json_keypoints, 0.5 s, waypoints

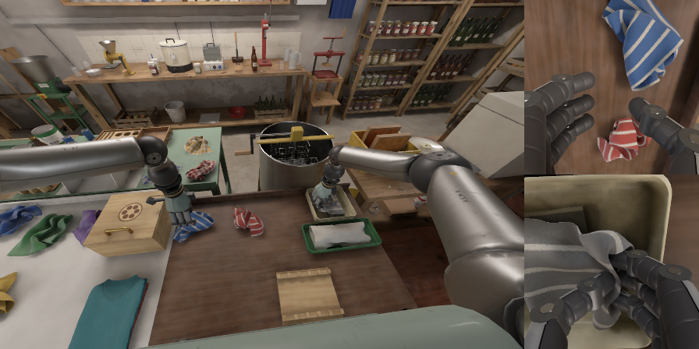R 594 -352 48, 0 -1 -100, -5 100 -1, 0, tips 0 -6 143, 23 4 145, 0 12 147, -23 3 145. L 507 232 186, -1 0 -100, 100 -1 -1, 32, tips 0 26 145, 23 -24 147, 0 -24 146, -23 -24 147. Base. Camera 136 -9 776, 68 -8 -73, -11 -99 0
{"right": {"points": [593.7, -350.1, 167.9, 594.0, -361.6, 48.0, 593.0, -341.6, 47.8], "thumb": [0.0, -5.7, 142.9], "index": [23.0, 3.6, 144.6], "middle": [0.0, 11.7, 147.3], "ring": [-23.0, 3.0, 144.8]}, "left": {"points": [508.1, 231.5, 305.9, 532.8, 231.6, 185.7, 480.9, 231.9, 186.2], "thumb": [0.0, 25.5, 144.8], "index": [23.0, -23.8, 146.5], "middle": [0.0, -24.1, 146.5], "ring": [-23.0, -23.7, 146.6]}, "base": [0.0, 0.0, 0.000]}

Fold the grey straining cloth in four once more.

{"right": {"points": [594.1, -357.1, 175.8, 594.4, -368.6, 55.9, 593.4, -348.6, 55.6], "thumb": [0.0, -0.8, 140.4], "index": [23.0, 3.7, 144.5], "middle": [0.0, 2.7, 144.3], "ring": [-23.0, 2.9, 144.8]}, "left": {"points": [507.8, 232.2, 306.3, 532.2, 231.3, 186.0, 480.7, 231.1, 186.6], "thumb": [0.0, 25.7, 144.8], "index": [23.0, -23.6, 146.4], "middle": [0.0, -24.2, 146.4], "ring": [-23.0, -23.8, 146.6]}, "base": [-0.1, 0.1, 0.000]}
